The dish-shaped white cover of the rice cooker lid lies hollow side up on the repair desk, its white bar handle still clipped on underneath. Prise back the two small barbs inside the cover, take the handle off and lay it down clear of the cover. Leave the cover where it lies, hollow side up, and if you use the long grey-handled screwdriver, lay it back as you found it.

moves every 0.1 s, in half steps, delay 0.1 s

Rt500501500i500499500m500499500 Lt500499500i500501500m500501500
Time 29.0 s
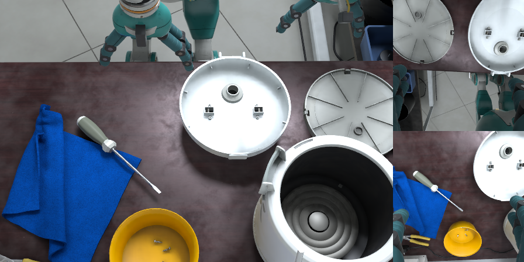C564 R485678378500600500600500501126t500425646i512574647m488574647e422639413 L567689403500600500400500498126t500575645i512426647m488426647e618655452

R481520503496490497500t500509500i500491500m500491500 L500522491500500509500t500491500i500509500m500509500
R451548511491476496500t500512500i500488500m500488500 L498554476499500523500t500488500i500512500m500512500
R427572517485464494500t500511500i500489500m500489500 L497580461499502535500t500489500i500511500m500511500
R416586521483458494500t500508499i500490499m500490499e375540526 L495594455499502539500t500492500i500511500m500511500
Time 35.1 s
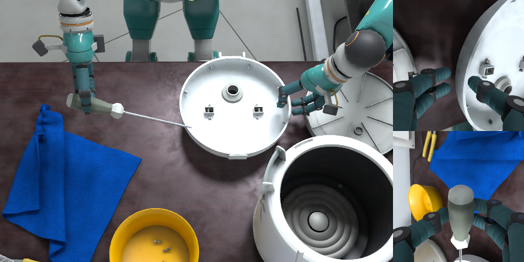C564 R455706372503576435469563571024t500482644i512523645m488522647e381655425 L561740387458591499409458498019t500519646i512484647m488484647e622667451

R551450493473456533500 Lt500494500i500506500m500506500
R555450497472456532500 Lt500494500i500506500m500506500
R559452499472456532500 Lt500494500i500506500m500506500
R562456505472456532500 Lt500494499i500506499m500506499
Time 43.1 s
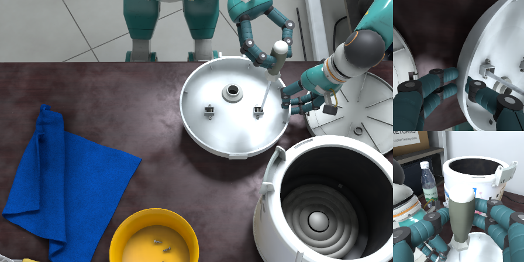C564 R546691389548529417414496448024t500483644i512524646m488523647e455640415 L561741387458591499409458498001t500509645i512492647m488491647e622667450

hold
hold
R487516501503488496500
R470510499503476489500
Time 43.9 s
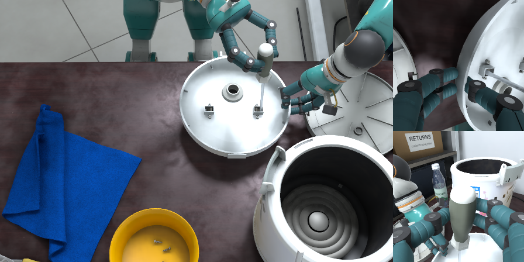C564 R539692389565524428425504434024t500483643i512524646m488523647e438643410 L561740387458591499409458498001t500509645i512492647m488491647e622667451

R498474501
R500470500
R500468500
R496468497502500499500
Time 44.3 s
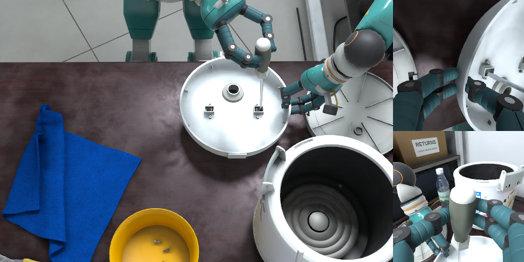C564 R538686389567523430427505432024t500483643i512524646m488523647e434640411 L561740387458591499409458498001t500509645i512492647m488491646e622667450

R479474487508508493500
R457484471516518487500
R433496457525530479500
R414506447531538474500
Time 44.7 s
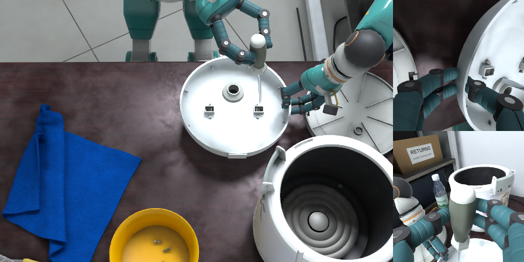C564 R533682386564524427423512437024t500483643i512524646m488523647e429639412 L561740387458591499409458498001t500509645i512492647m488491646e622667451

R405516447534542470500
R402522451535542469500
R405528456534542470500
R405532461535542472500
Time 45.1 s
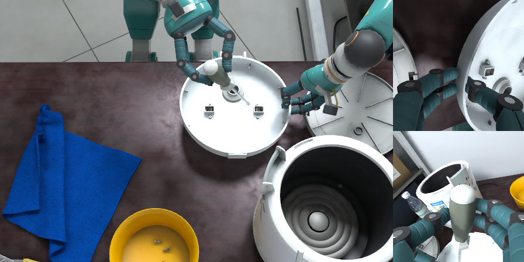C564 R511686373544533417415546473024t500483643i512524646m488523647e412646411 L561740387458591499409458498001t500509645i512492647m488491646e622667451

R407536469536542471500
R409540475535542472500
R411544479535542472500e448520513
R414544486534542470500
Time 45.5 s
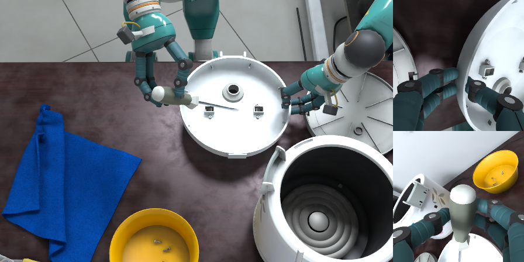C564 R490694367526548416425565513024t500483643i512524646m488523647e400651413 L561740387458591499409458498001t500509645i512492647m488491646e622667451

R418546493535542469500
R423548497536542471500
R428550501535542472500
R431550504535542472500
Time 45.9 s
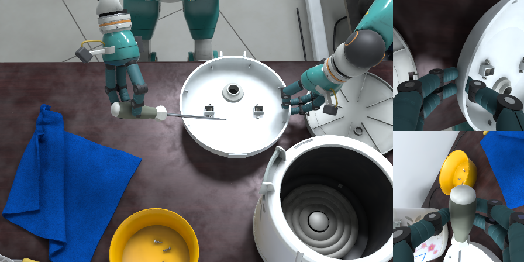C564 R472705365514565425451571552024t500483643i512524646m488524647e389657417 L561740387458591499409458498001t500509645i512492647m488491646e622667451

R437548510535540469500
R443548513534540470500
R448548517535542472500
R452546517536542471500e468512525
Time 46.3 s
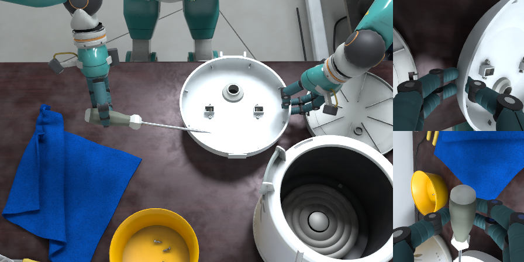C564 R459716368509580440487560579024t500483643i512524646m488524647e380662422 L561740387458591499409458498001t500509645i512492647m488491646e622667451

R460542518535542469500
R464538522534540470500
R469536522535540472500
R475534521536542471500
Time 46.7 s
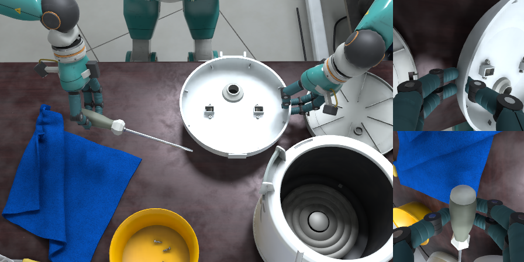C564 R450726373513591460525536590024t500483643i512524646m488524647e374665427 L561740387458591499409458498001t500509645i512492647m488491646e622667451

R478530519536542471500
R484530516534540470500
R488546507528536473500
R492564498525530479500
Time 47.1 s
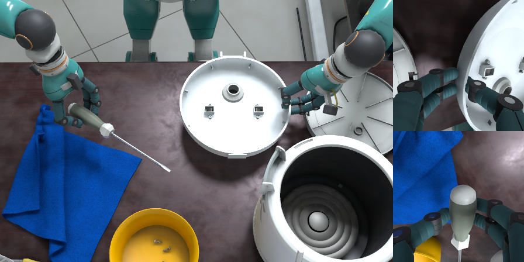C564 R446733377524595479557504582024t500483643i512524646m488524647e370669430 L561740387458591499409458498001t500509645i512492647m488491646e622667451

R496564493516518487500e503522489
R500552491e507516487
R502528495e503506494
R500510500500500500500
